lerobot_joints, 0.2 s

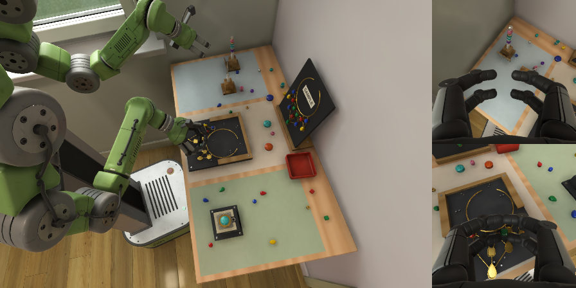R joints -53 -42 45 92 99 112 -41, 367 -107 58, 58 -39 -72, -56 -83 0, 0, tips 18 -8 130, 18 5 130, -18 12 130, -18 -12 131. L joints -9 -35 61 98 127 112 -103, 496 204 201, 54 20 -82, 34 -94 0, 22, tips 18 19 130, 18 -19 131, -18 -19 131, -18 19 131. Torso joints 756. Base. Camera 314 -494 804, 11 44 -89, 91 -40 -8
{"right_j1.pos": -53.4, "right_j2.pos": -42.2, "right_j3.pos": 44.5, "right_j4.pos": 92.1, "right_j5.pos": 99.3, "right_j6.pos": 111.8, "right_j7.pos": -41.3, "right_grip.pos": 0, "right_thumb_x.pos": 18.4, "right_thumb_y.pos": -7.9, "right_thumb_z.pos": 130.1, "right_index_x.pos": 18.4, "right_index_y.pos": 5.2, "right_index_z.pos": 129.9, "right_middle_x.pos": -18.4, "right_middle_y.pos": 12.0, "right_middle_z.pos": 130.5, "right_ring_x.pos": -18.4, "right_ring_y.pos": -11.6, "right_ring_z.pos": 130.5, "left_j1.pos": -8.7, "left_j2.pos": -35.3, "left_j3.pos": 61.0, "left_j4.pos": 97.7, "left_j5.pos": 127.4, "left_j6.pos": 111.8, "left_j7.pos": -102.7, "left_grip.pos": 17, "left_thumb_x.pos": 18.4, "left_thumb_y.pos": 18.7, "left_thumb_z.pos": 130.3, "left_index_x.pos": 18.4, "left_index_y.pos": -19.1, "left_index_z.pos": 131.1, "left_middle_x.pos": -18.4, "left_middle_y.pos": -19.4, "left_middle_z.pos": 130.5, "left_ring_x.pos": -18.4, "left_ring_y.pos": 19.3, "left_ring_z.pos": 130.7, "t1.pos": 756.1, "forward.pos": 0.0, "left.pos": 0.0, "turn_left.pos": 0.0}

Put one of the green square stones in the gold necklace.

{"right_j1.pos": -54.7, "right_j2.pos": -37.0, "right_j3.pos": 43.5, "right_j4.pos": 87.8, "right_j5.pos": 100.6, "right_j6.pos": 109.6, "right_j7.pos": -41.8, "right_grip.pos": 0, "right_thumb_x.pos": 18.4, "right_thumb_y.pos": -6.9, "right_thumb_z.pos": 129.4, "right_index_x.pos": 18.4, "right_index_y.pos": 3.2, "right_index_z.pos": 128.5, "right_middle_x.pos": -18.4, "right_middle_y.pos": 8.1, "right_middle_z.pos": 128.5, "right_ring_x.pos": -18.4, "right_ring_y.pos": -7.6, "right_ring_z.pos": 128.5, "left_j1.pos": -8.7, "left_j2.pos": -35.4, "left_j3.pos": 61.0, "left_j4.pos": 97.7, "left_j5.pos": 127.5, "left_j6.pos": 111.8, "left_j7.pos": -102.7, "left_grip.pos": 17, "left_thumb_x.pos": 18.4, "left_thumb_y.pos": 19.4, "left_thumb_z.pos": 130.2, "left_index_x.pos": 18.4, "left_index_y.pos": -19.2, "left_index_z.pos": 131.0, "left_middle_x.pos": -18.4, "left_middle_y.pos": -19.7, "left_middle_z.pos": 130.5, "left_ring_x.pos": -18.4, "left_ring_y.pos": 19.2, "left_ring_z.pos": 130.8, "t1.pos": 756.1, "forward.pos": 0.1, "left.pos": -0.1, "turn_left.pos": 0.0}
